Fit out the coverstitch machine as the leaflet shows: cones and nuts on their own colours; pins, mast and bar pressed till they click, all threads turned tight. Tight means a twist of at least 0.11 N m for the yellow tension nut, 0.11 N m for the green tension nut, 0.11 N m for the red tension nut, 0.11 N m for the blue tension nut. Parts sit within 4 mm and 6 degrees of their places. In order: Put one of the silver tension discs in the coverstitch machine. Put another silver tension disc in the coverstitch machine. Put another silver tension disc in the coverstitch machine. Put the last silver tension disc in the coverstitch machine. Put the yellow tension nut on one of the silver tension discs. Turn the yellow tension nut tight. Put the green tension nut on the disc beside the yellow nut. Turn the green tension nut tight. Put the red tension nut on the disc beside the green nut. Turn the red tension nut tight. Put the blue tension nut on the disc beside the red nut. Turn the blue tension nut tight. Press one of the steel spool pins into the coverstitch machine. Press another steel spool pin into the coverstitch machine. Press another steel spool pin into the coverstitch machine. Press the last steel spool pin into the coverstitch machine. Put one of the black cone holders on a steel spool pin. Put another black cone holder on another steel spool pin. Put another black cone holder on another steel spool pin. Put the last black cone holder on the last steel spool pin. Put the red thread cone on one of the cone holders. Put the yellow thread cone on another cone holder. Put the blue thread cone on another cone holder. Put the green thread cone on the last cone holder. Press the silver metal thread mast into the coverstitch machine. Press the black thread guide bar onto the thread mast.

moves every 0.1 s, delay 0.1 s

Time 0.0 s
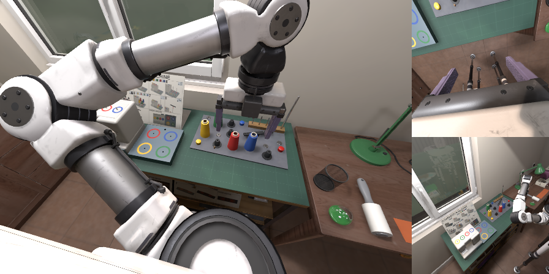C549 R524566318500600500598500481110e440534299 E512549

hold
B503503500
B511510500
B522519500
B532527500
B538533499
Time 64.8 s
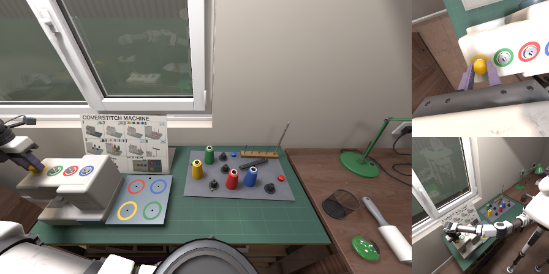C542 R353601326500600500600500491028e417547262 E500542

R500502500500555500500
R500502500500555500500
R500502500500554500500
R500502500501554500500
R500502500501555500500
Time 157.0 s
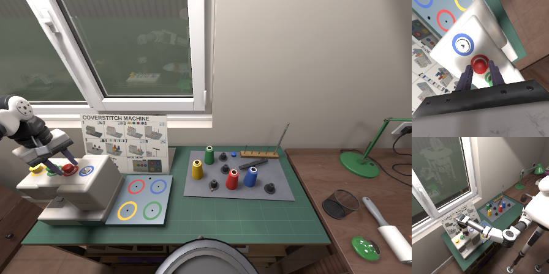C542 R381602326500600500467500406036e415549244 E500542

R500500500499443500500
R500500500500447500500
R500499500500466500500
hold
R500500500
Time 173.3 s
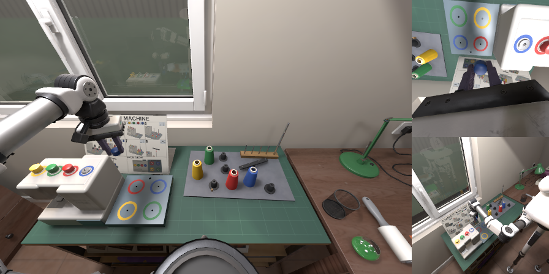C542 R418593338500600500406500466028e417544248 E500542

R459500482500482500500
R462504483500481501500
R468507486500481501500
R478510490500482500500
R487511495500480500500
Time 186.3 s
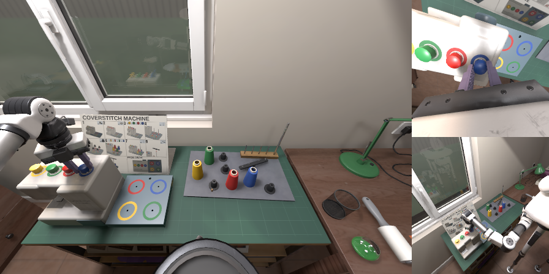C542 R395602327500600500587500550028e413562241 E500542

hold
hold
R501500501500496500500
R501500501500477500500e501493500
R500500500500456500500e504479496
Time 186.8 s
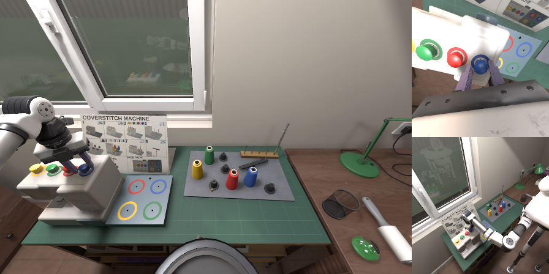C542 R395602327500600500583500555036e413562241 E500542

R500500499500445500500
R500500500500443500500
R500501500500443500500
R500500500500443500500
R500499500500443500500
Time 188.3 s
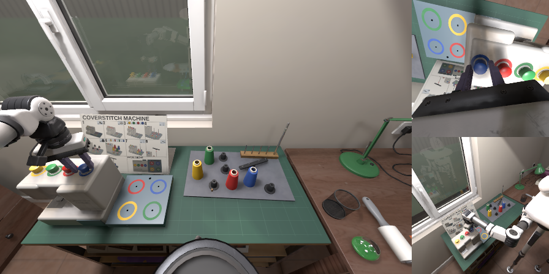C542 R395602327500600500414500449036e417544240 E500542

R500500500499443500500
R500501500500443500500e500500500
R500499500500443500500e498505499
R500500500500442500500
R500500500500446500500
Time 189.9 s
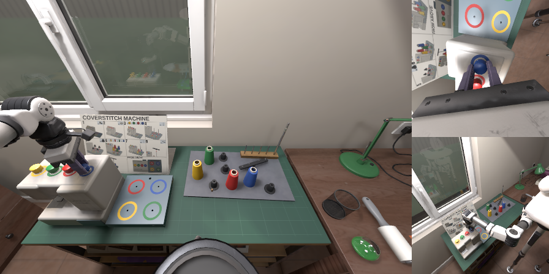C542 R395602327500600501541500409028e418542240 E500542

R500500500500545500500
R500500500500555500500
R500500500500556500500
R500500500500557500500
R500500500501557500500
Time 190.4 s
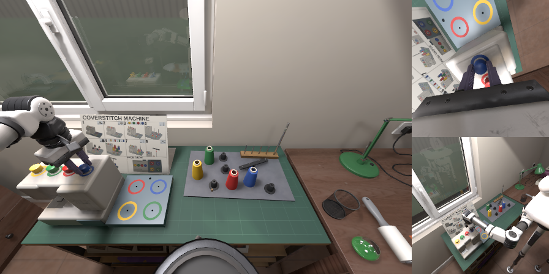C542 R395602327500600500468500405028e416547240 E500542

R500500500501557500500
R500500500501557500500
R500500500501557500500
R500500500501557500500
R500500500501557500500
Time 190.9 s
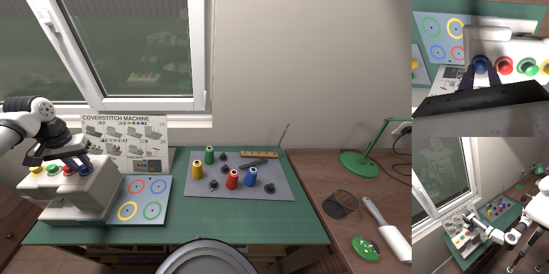C542 R395602327500600500402500480028e414553240 E500542

R500500500500557500500
R500500500500557500500
R499499500500557500500
R499499500500557500500
R499499500501557500500
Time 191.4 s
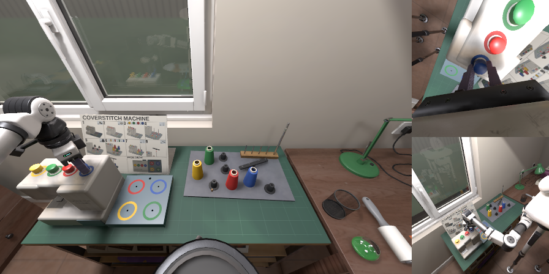C542 R395602327500600500434500575028e413558240 E500542

R500499500501557500500e500501499
R499499500500557500500e501495500
R499499500500557500500
R499499500501557500500
R499499500501557500500
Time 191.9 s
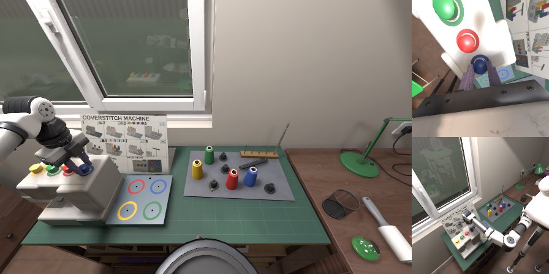C542 R395602327500600500531500595028e413559241 E500542

R499499500501554500500
R499499500501534500500
R499499500501513500500
hold
hold
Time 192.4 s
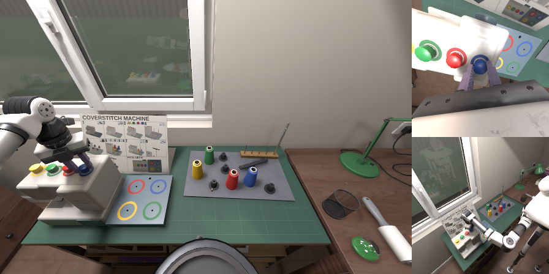C542 R395602327500600500587500550028e413561241 E500542

R499499500500499500510
R499499500500499500508
hold
hold
R501500500500496500500
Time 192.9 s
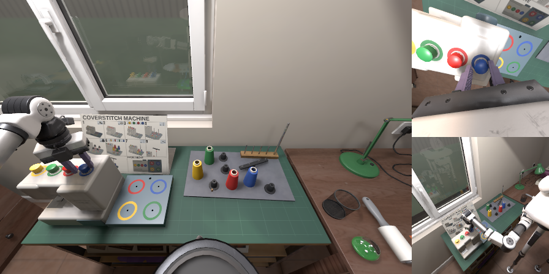C542 R395602327500600500586500550036e413561241 E500542

R501500500500477500500
R500500500500456500500
R500500500500445500500
R500500500500443500500
R500500500500443500500
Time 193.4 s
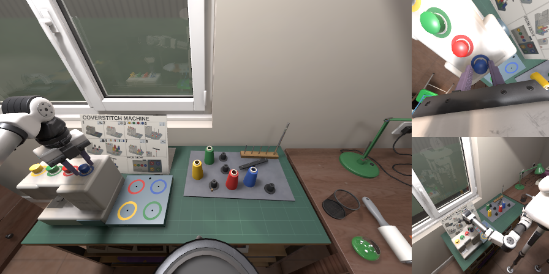C542 R395602327500600500539500592036e413559241 E500542

R500500500500443500500
R500500500500443500500
R500500500500443499500
R500500500500443499500
R500500500500443500500
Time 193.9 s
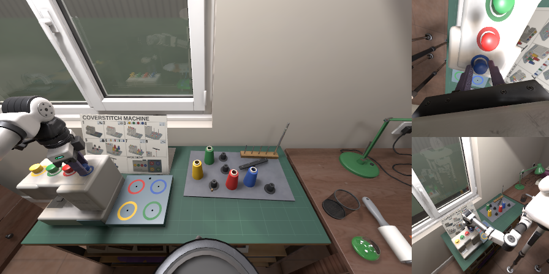C542 R395602327500600500440500580036e414555240 E500542

R500500500499443500500
R500500500499443500500
R500500500500443500500
R500500500500443500500
R500499500500443500500
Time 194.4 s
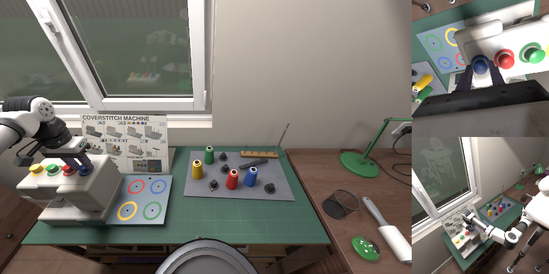C542 R395602327500600500401500489036e415550240 E500542

R500500500500443500500
R500500500500443500500
R500500500500442500500e501497500
R500500500499443500500
R500500500499443500500e499502501
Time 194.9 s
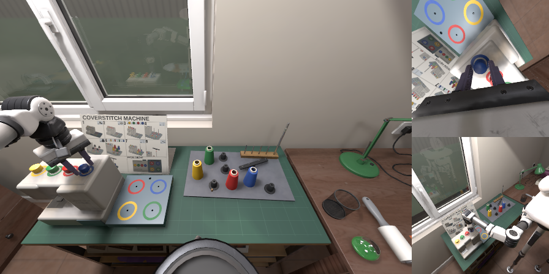C542 R395602327500600500461500408036e417544240 E500542

R500499501500443500500e499503499
R500500500500447500500
R500500500500466500500
R500500500500487500500
hold
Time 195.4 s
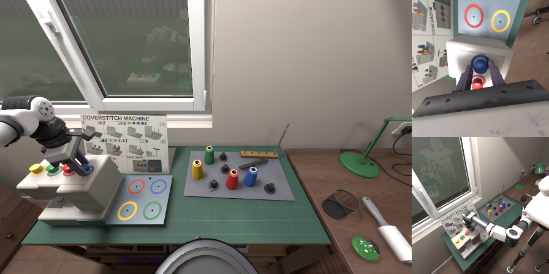C542 R395602327500600500541500409036e417543240 E500542

R500500500500500500493
R500500500
hold
R500500500500501500493
hold
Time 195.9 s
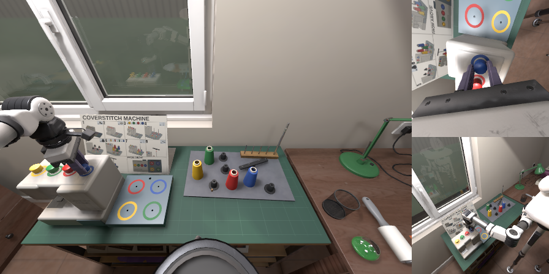C542 R395602327500600500541500409028e417543240 E500542

R500500500500500500500
R500500500500503500493
R500500500500523500500
R500500500500544500500
R500500500500555500500
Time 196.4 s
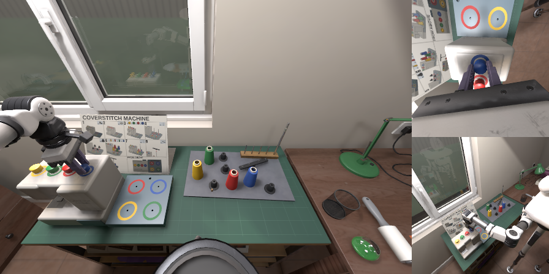C542 R395602327500600500519500402028e417544240 E500542

R500500500500557500500
R500500500501557500500
R500500500501557500500
R500500500501557500500
R500500500501557500500
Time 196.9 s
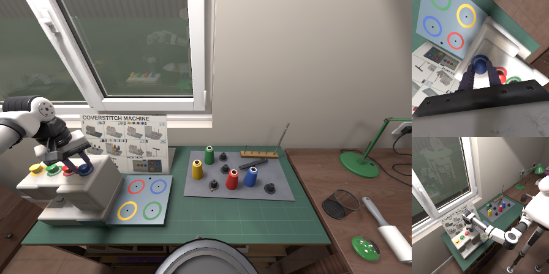C542 R395602327500600500425500434028e415550240 E500542

R500500500501557500500
R500500500501557500500
R500500500500557500500
R500500500500557500500
R500500500500557500500
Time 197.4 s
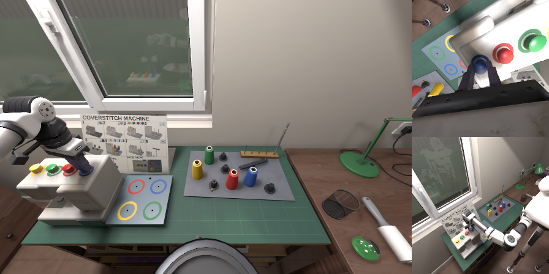C542 R395602327499600500405499532028e414556240 E500542

R499500500500557500500
R499500500500557500500
R499500500500557500500
R500499500500558500500e501496499
R500499500500558500500
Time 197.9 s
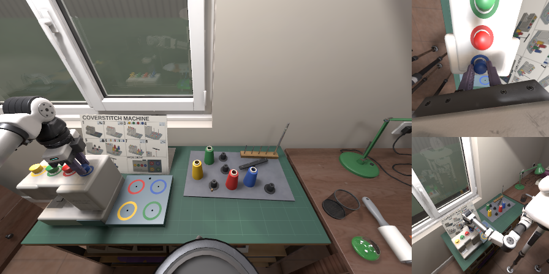C542 R395602327500600500480500598028e413560241 E500542

R499499500500557500500
R499499500500557500500
R499499500501557500500
R500499500501553500500
R500499499500534500500
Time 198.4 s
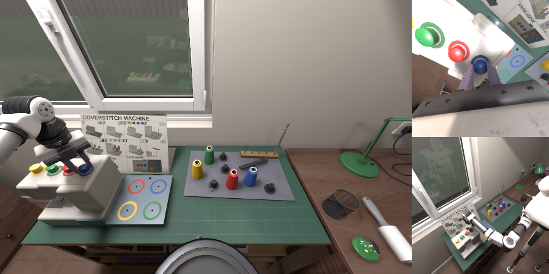C542 R395602327500600500574500567028e413561241 E500542

R500499499500514500500
hold
hold
R500499499500501500513
hold
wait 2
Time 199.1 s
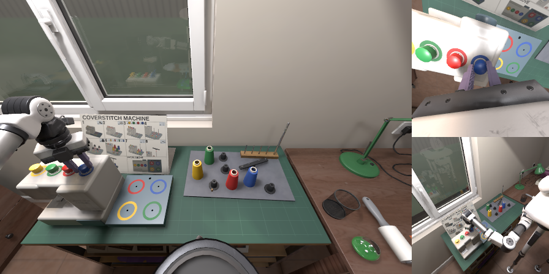C542 R395602327500600501586500551027e413562241 E500542

hold
hold
hold
hold
R501489500
R503477501e504476502
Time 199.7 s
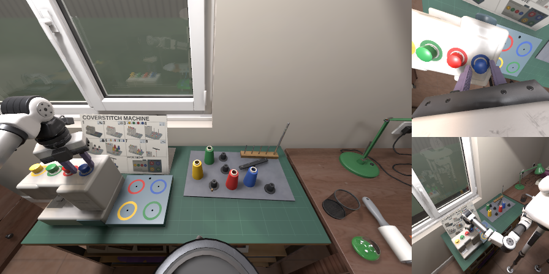C542 R395601327500600500587500550040e413562241 E500542

R512473505e506468504
R524477509499499500493e505475508
R537485515e503486512
R546492519500498500500
R552499521500498500500
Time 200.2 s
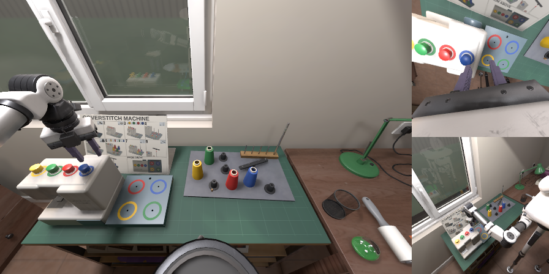C542 R407590332500600500586500551039e415551244 E500542

R553503521500498500493
R552506521500498499500
R551508521500497499500
R551509521500497500500
R552510521500497500500
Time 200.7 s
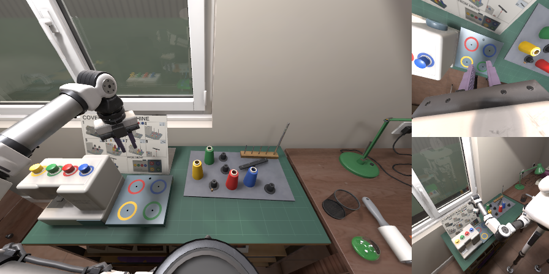C542 R434593344500600500583501555026e416548256 E500542

R552512520500497499500
R551512520500496499500
R551512520500496500500e511495534
R551513520501496500500
R551514520501497500500
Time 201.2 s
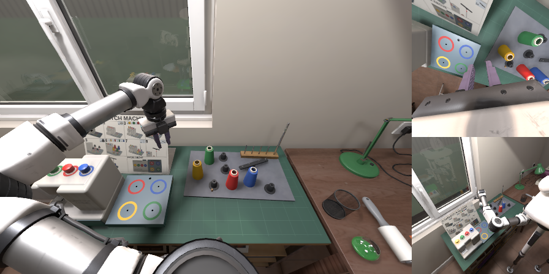C542 R461599355500600499580501561026e420547274 E500542

R551515521500497499500
R551515521500496499500
R551515520500496500500
R550515520500496500500
R550515520501496500500
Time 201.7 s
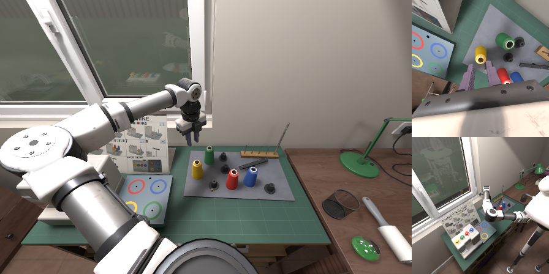C542 R488607367500600499575501566026e430547296 E500542

R550516520501497500500
R550516520500497500500
R550517520500497500500
R550518520501497500500
R550518520501497499500
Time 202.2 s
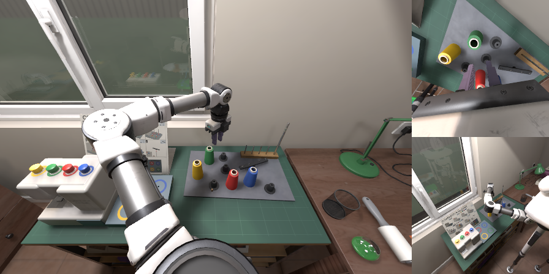C542 R515616378499600499571501571026e447551316 E500542

R550517520500497499500
R549518520500498500500
R549519519501498500500
R547519518
R542517517501499500500
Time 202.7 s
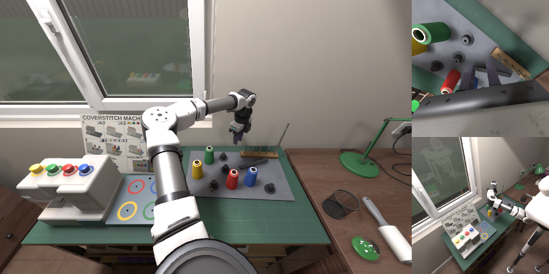C542 R541626389500600499567501574026e470558331 E500542

R532515514
R522512510
R511507505
hold
hold
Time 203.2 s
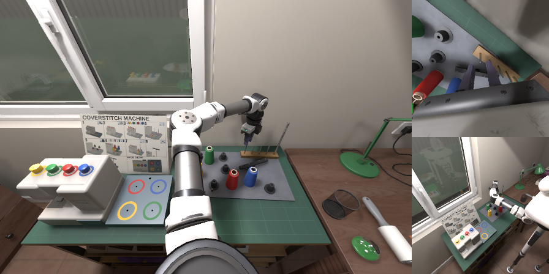C542 R553632394500600500567500574026e486564336 E500542

hold
hold
R499508501
R499518501
R500529501
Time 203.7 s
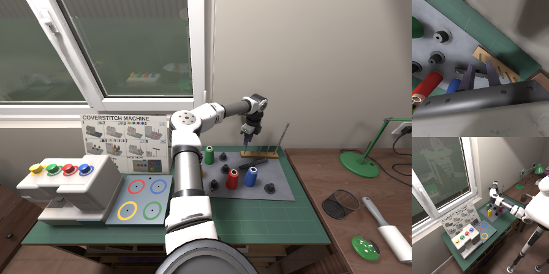C542 R553634395500600500567500574026e486564337 E500542

R501533500
R500525500500499500500
R500514500
R500505500
hold
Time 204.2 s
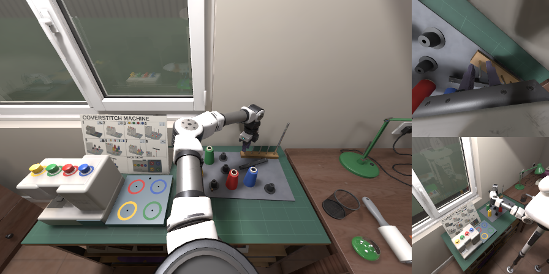C542 R553646395500600500566500575026e487571337 E500542

hold
R500500500500500500474
hold
hold
hold
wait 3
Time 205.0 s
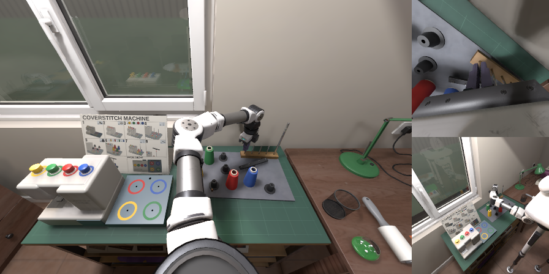C542 R553646395500600500566500575005e487571337 E500542

hold
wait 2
R500488500
R499475500
R497461499
R493454497
